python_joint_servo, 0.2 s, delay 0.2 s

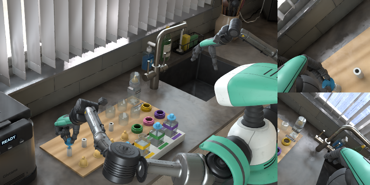R joints 137 81 -95 112 -91 87 -149, 463 -347 254, 0 0 -100, 100 0 0, 96, tips 15 -12 123, 21 106 124, 4 106 125, -13 107 122, -28 104 102. L joints 122 56 -114 91 80 -56 40, 623 290 89, 0 1 -100, -100 -1 0, 11, tips 15 -33 124, 24 -59 126, 6 -60 126, -10 -40 63, -21 -39 57. Torso joints 232. Base. Camera -423 1208 1131, 53 -67 -51, -76 -65 7
right.servo_j([2.388, 1.410, -1.657, 1.949, -1.589, 1.515, -2.605])
right.gripper.move(0.096)
right.move_thumb(0.015, -0.012, 0.123)
right.move_index(0.021, 0.106, 0.124)
right.move_middle(0.004, 0.106, 0.125)
right.move_ring(-0.013, 0.107, 0.122)
right.move_little(-0.028, 0.104, 0.102)
left.servo_j([2.123, 0.980, -1.994, 1.588, 1.389, -0.973, 0.699])
left.gripper.move(0.011)
left.move_thumb(0.015, -0.033, 0.124)
left.move_index(0.024, -0.059, 0.126)
left.move_middle(0.006, -0.060, 0.126)
left.move_ring(-0.010, -0.040, 0.063)
left.move_little(-0.021, -0.039, 0.057)
torso.move(0.232)
base.move(0.000, 0.000, 0.000)

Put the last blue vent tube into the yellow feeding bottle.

right.servo_j([2.388, 1.412, -1.657, 1.950, -1.589, 1.516, -2.605])
left.servo_j([2.160, 0.973, -1.954, 1.567, 1.433, -1.039, 0.659])
left.gripper.move(0.000)
left.move_thumb(0.016, -0.045, 0.121)
left.move_index(0.023, -0.052, 0.123)
left.move_middle(0.006, -0.053, 0.122)
left.move_ring(-0.010, -0.040, 0.059)
left.move_little(-0.021, -0.040, 0.053)
